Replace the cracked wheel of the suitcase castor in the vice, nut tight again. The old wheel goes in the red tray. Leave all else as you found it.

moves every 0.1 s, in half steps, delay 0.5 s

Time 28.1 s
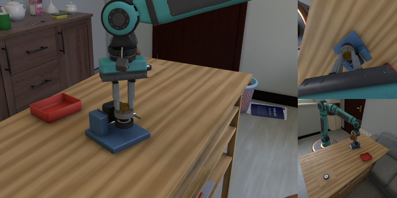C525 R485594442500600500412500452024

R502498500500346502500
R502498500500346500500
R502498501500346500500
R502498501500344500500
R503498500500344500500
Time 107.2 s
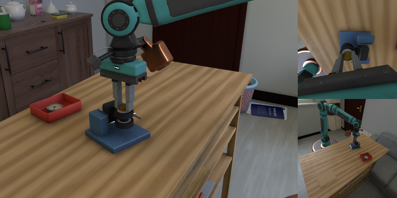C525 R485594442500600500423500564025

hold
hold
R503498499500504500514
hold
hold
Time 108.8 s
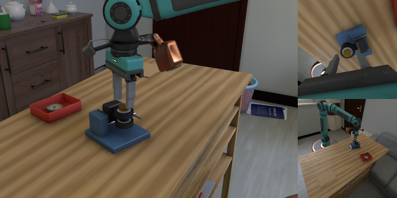C525 R485588442496600501442497582063

R537454498511466530500
R533464498510472525500
R527474497508480519500
hold
R509490500501494506503
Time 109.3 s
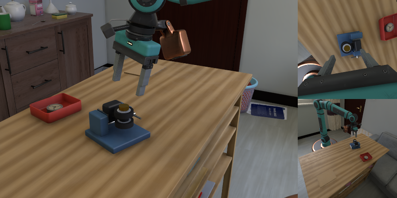C525 R489577442475597503426479564077

hold
hold
hold
hold
hold
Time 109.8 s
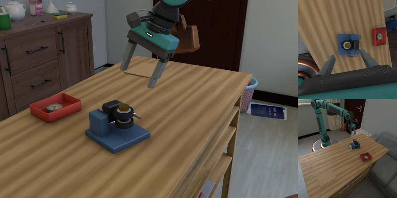C525 R494573442463593503422467552078

hold
hold
hold
hold
hold
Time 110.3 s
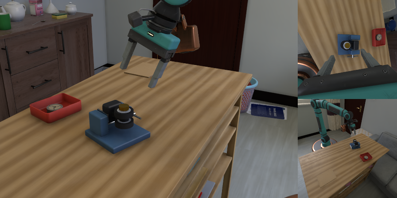C525 R494572442462593503421467552080

hold
hold
hold
hold
hold
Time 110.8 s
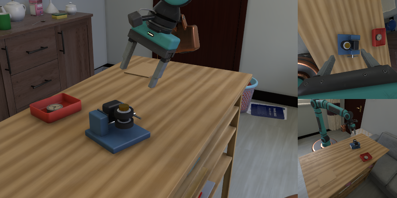C525 R494572442462593503421467552080

done
